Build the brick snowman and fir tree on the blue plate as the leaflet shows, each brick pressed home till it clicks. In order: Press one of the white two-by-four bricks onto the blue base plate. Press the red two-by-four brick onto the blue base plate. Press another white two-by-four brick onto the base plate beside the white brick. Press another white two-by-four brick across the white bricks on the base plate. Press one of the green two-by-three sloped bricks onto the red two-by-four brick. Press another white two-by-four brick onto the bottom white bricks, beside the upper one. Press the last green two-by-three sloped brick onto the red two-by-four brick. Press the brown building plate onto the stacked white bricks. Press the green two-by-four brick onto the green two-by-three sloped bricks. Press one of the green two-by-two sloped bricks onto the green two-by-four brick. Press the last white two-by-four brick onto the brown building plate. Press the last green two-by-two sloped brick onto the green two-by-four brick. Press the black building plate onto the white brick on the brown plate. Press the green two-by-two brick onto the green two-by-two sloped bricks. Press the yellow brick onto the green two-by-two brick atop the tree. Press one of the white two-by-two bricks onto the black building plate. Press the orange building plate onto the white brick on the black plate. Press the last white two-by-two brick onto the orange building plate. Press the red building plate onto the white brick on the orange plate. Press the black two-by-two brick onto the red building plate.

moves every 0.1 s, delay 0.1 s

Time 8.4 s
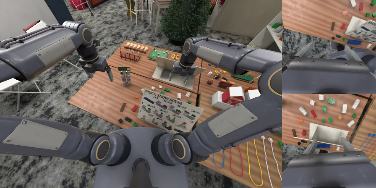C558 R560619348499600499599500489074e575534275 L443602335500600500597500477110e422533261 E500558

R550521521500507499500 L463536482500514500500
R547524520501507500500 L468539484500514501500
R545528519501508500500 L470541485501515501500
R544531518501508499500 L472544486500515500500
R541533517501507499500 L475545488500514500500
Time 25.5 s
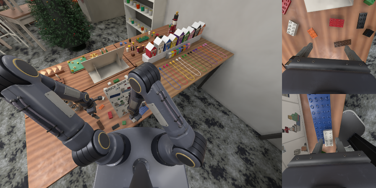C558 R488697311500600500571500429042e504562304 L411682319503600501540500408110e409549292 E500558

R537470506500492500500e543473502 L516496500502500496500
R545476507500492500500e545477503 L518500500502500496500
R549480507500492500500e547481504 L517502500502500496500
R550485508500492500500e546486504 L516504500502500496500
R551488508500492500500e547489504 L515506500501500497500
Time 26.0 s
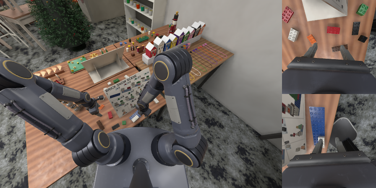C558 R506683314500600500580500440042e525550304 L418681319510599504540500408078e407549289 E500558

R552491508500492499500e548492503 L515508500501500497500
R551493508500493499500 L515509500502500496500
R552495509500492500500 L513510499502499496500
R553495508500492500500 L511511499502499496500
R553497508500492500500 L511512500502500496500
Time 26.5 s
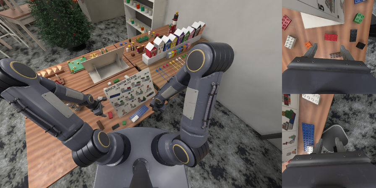C558 R532679319500600500588500452042e551546305 L425685319516598507540500408078e405553293 E500558

R553498508501492499500 L510513500502500496500
R552499509501492499500 L508513500502500496500
R551500509500492500500 L506513500502500497500
R553503509500492500500 L505515499501500498500
R551505508500492500500 L504514499
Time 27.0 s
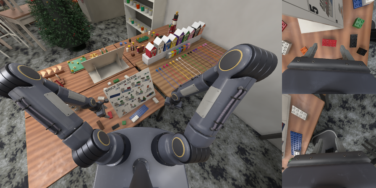C558 R559678324500600500594500465042e575547301 L429692320523597510540500408078e399560297 E500558

R544507507500492499500 L502513499
R537509506500492499500 L501511499
R523510503500494500500 L501507499
R512509501500496500500 L500504500
R504505500
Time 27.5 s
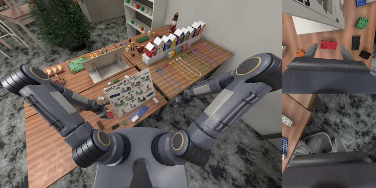C558 R579682328500600500597500477042e589552298 L430698320523597510540500408078e398566302 E500558

hold
R500499499
hold
L500501499
L500508499500501500500
L500515499
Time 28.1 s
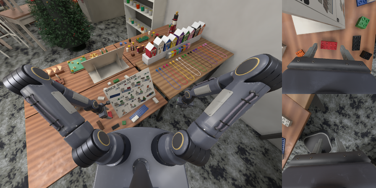C558 R580684328500600500598500479042e589553299 L430699320523597510540500408078e398567303 E500558

L500517499
L500515499501500500460
L501509499500500500460
L501504499500500500460
hold
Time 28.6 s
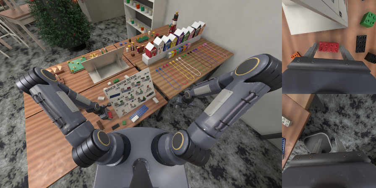C558 R580684328500600500598500479042e589553299 L430706320524597510539500408078e397574307 E500558

L499500499500500500460
L499499499500500500490
L500499499500500500490
L501500500500500500490
hold
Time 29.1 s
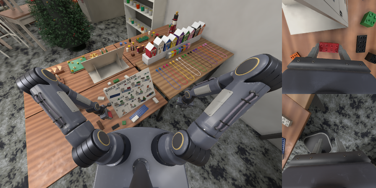C558 R580684328500600500598500479042e589553299 L430706320524597510539500408062e397574308 E500558

hold
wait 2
L500494499
L500486499500499500500
L500474499501494500500
L501463499500488500500
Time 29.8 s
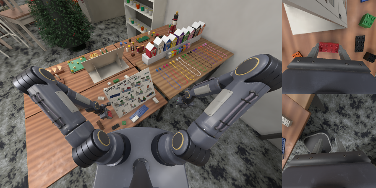C558 R580684328500600500598500479042e589553299 L430703320523597510541500409062e398572306 E500558

L503452499500484500500
L506447499500482500500
L509443498500481500500
L512444497500481500500
L517445496500481499500
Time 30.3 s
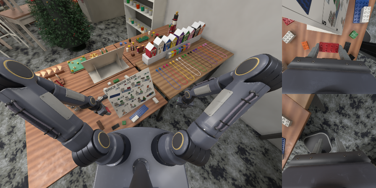C558 R580684328500600500598500479042e589553299 L433677319519597517566500425062e407549290 E500558

L521446496500481499500
L527450496500482500500
L531456496500482500500
L537461497500482500500
L542467499500481499500
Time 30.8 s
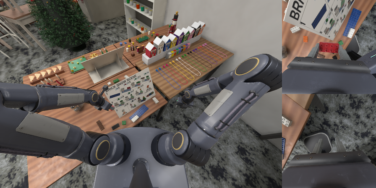C558 R580684328500600500598500479042e589553299 L445652318512597523587501451062e422533263 E500558

L548476502500481499500
L552483504500481499500
L555493507500481500500
L555503510500480499500
L553513513500480499500e552500544
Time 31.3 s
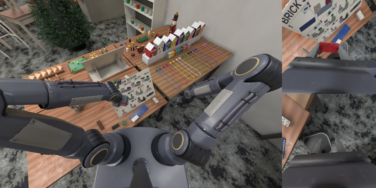C558 R580684328500600500598500479042e589553299 L471643320504597525598501481062e428531264 E500558

L549520514500481499500
L544528516500481499500
L541535517501480499500
L534541517501480499500
L529544516500481499500
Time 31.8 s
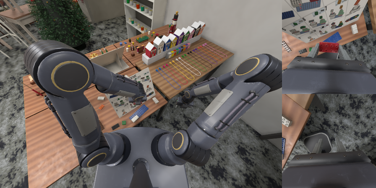C558 R580684328500600500598500479042e589553299 L494657329495597525599501516062e459534284 E500558

L523548515500481499500
L518552513500480499500
L513554510501480499500
L509554508501481499500
L505549504501482500500
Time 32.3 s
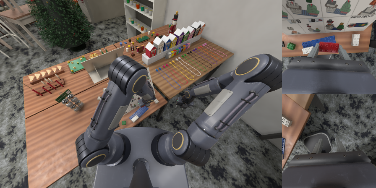C558 R580684328500600500598500479042e588553299 L505683335487597522588500548062e489552296 E500558

L501543502500481500500
L500529500500485499500
L498519500500489499500
L499509499500494500500
L499504499
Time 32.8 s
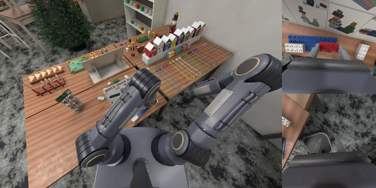C558 R580684328500600500598500479042e588553299 L506700337482597518572500570062e503569301 E500558

hold
hold
L499503499
L499507499
L498508499
L499506499
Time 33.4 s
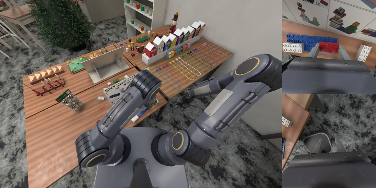C558 R580684328500600500598500479042e588553299 L506702337481597518571501570062e504572302 E500558

L499505499
L500505499
L499505499
L499507499
L499509499
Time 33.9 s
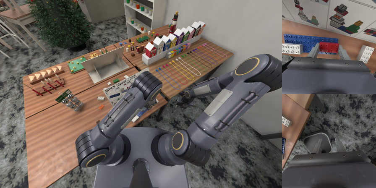C558 R580684328500600500598500479042e589553299 L506704337481597518571501570062e505574303 E500558

L499510499
L499510499500500499500
L499512499e501510506
hold
hold
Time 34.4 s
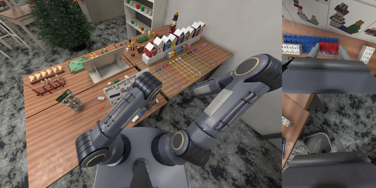C558 R580684328500600500598500479042e589553300 L506705337482597518571500570062e505574304 E500558

hold
L499506499
L499501499500501500512
L498500500
hold
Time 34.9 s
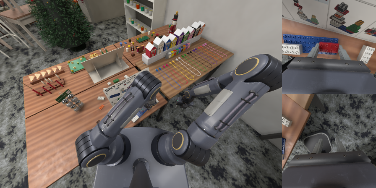C558 R580684328500600500598500479042e589553299 L506705337482597518571500570062e504574303 E500558

hold
hold
L499499499
hold
hold
hold
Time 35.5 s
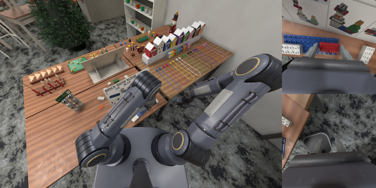C558 R580684328500600500598500479042e588553299 L506705337482597518572500570074e504574303 E500558

L499490499
L497480498500500500504
L485478494500500499500
L470484489499500498500
L457485484498501498500
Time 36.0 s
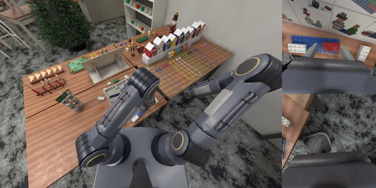C558 R580684328500600500598500479042e588553299 L502698335482597518572500570078e501568302 E500558

L451483482497502497500
L448483480497502497500
L448483480496502497500
L450484480496503497500
L451484480496503497500
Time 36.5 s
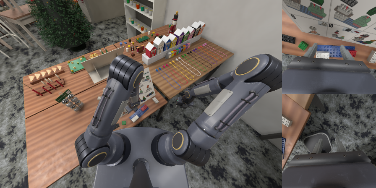C558 R580684328500600500598500479042e589553299 L477690326488598513574500567078e487556303 E500558

L452485479497504497500
L454486480497505497500
L455487480497506498500
L455488481497506498500
L456490483497507499500
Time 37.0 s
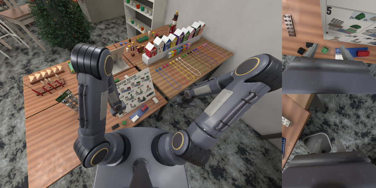C558 R580684328500600500598500479042e589553299 L454683316494599508580499560078e464547304 E500558

L457492486497508499500
L457495490498508500500
L459498495499508499500e439499487
L461501501499508500500e439504486
L461503506500509500500e443507485
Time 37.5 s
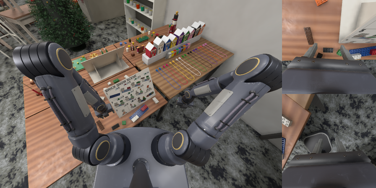C558 R580684328500600500598500479042e589553299 L433680311498600505587499549078e435543300 E500558

L461505511500509501500
L463506515500509501500
L468507520500509500500
L472508524501510500500
L477509528500511500500
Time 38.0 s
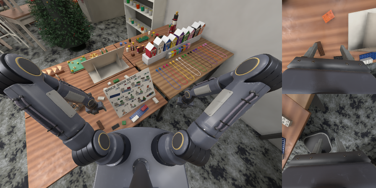C558 R580684328500600500598500479042e589553299 L415683319498600506594500533078e410549294 E500558

L482509531500511500500
L485508534500511500500
L488508536499511500500
L491509538499511500500
L492510539499512500500
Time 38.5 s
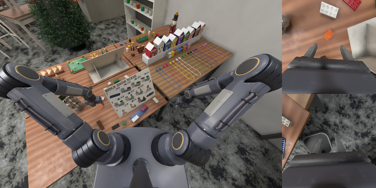C558 R580684328500600500598500479042e589553299 L406688336499600504599500514078e399559296 E500558

L491513541498512500500
L490516541498510500500
L489518537498508500500
L489517531499506500500e494533516
L492513522499504500500e496526512
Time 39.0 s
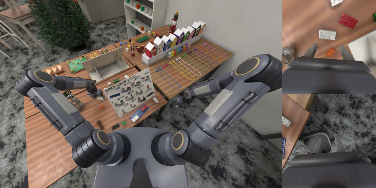C558 R580684328500600500598500479042e589553299 L401696357500600501600500496078e395575306 E500558

L496508514500502501500e499516508
L499503507e501507505
hold
hold
hold
L500507500
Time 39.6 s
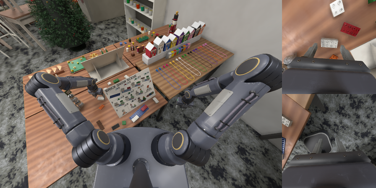C558 R580684328500600500598500479042e589553298 L400699362500600500600500493078e394582309 E500558

L501515500
L501518500500499500500
L500515500500499500460
L500509499500500500460
L500504499500500500460
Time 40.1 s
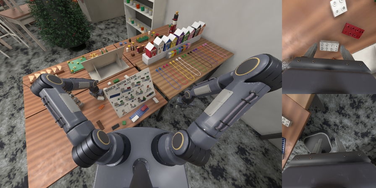C558 R580684328500600500598500479042e589553298 L400705363500600500600500494078e394587312 E500558

L500500499500500500460
L500500499500500500490
L500500499500500500490
L500500499500500500490
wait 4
L500494499
L501487498501499500500
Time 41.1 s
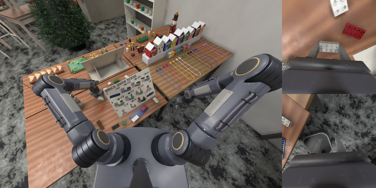C558 R580684328500600500598500479042e589553299 L400706363500600500600500494062e394588312 E500558

L501475495501494500500
L501467488500487500500
L502462475500483500500
L503463462500481500500
L507467453500480499500
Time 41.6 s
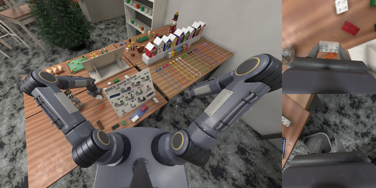C558 R580684327500600500598500479042e589553298 L400694358500600500600500509062e395576306 E500558

L510473450499480499500
L515478448499480500500
L518482448499480500500e513469475
L523486450500480500500
L528489451500479499500
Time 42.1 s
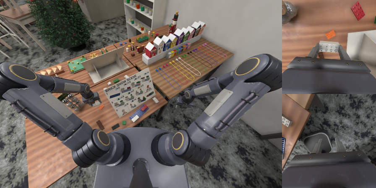C558 R580684328500600500598500479042e589553299 L406681333500600500590500543062e401555292 E500558

L535491455500480499500
L540494459499481500500
L545497466499488500500
L550500472
L554503481
